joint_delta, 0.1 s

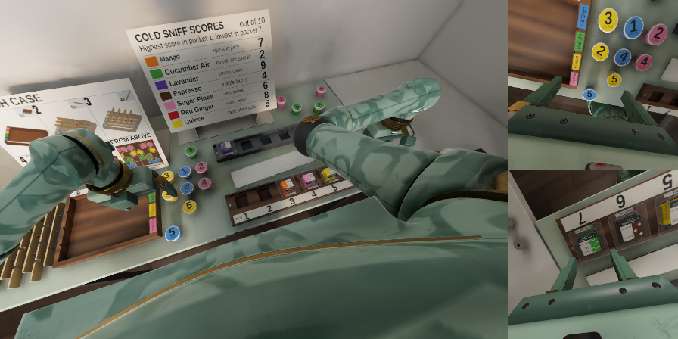R joints 62 -9 83 102 75 121 -124, 325 -510 76, -12 1 -99, 13 99 -1, 60. L joints 47 47 -52 133 117 -139 124, 342 201 142, 0 0 -100, 0 -100 0, 110. Torso joints 337. Base. Camera 128 -19 573, 44 -14 -89, -30 -95 0

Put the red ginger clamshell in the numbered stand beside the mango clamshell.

R500508478461503515628500 B500500500
